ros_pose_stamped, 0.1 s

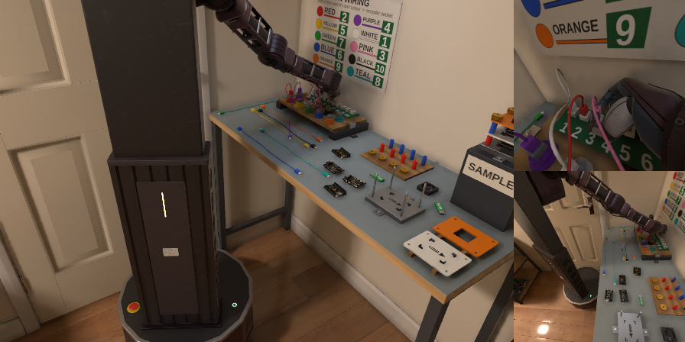R 464 -556 871, 61 39 -69, 56 -83 3, 3, tips 17 28 90, 15 49 92, 6 38 53, -8 36 46, -19 36 42. Base. Camera -1053 -221 1446, 85 -4 -53, -4 -100 1
pose: {position: {x: 0.4645, y: -0.5562, z: 0.8714}, orientation: {x: -0.878, y: -0.274, z: -0.380, w: 0.101}}
gripper: {position: 0.0029}
thumb: {thumb_x: 0.0165, thumb_y: 0.0279, thumb_z: 0.0904}
index: {index_x: 0.0154, index_y: 0.0490, index_z: 0.0918}
middle: {middle_x: 0.0057, middle_y: 0.0379, middle_z: 0.0527}
ring: {ring_x: -0.0083, ring_y: 0.0362, ring_z: 0.0463}
little: {little_x: -0.0185, little_y: 0.0357, little_z: 0.0423}
base: {forward: 0.0000, left: 0.0000, turn_left: 0.000}

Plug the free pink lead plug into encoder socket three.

pose: {position: {x: 0.4656, y: -0.5545, z: 0.8664}, orientation: {x: -0.890, y: -0.271, z: -0.357, w: 0.077}}
gripper: {position: 0.0000}
thumb: {thumb_x: 0.0171, thumb_y: 0.0469, thumb_z: 0.0794}
index: {index_x: 0.0192, index_y: 0.0311, index_z: 0.0798}
middle: {middle_x: 0.0058, middle_y: 0.0379, middle_z: 0.0528}
ring: {ring_x: -0.0083, ring_y: 0.0363, ring_z: 0.0460}
little: {little_x: -0.0181, little_y: 0.0353, little_z: 0.0424}
